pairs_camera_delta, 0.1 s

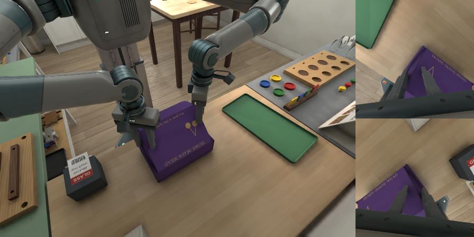R -112 89 614, 5 67 74, -97 -13 19, 41. L 88 -10 688, 5 66 75, -23 73 -64, 40. Base. Camera 674, -5 -66 -75

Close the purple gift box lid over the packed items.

R: position x=-5 y=+5 z=+15 rotation rx=+0.2 ry=-0.2 rz=+0.0 grip=-1 | L: position x=-1 y=+3 z=+16 rotation rx=+0.2 ry=+0.1 rz=+0.1 grip=-1 | base forward=+0 left=+0 turn_left=+0.0
